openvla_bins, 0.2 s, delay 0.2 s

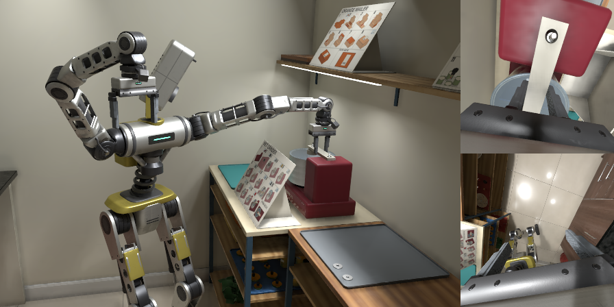R -263 -90 1145, -2 96 27, -73 17 -66, 110. L 406 -13 1850, -1 96 27, -98 5 -20, 37. Base. Camera 749, 2 -96 -27

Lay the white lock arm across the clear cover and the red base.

128 128 128 128 128 128 255 128 128 128 127 128 128 116 128 128 128
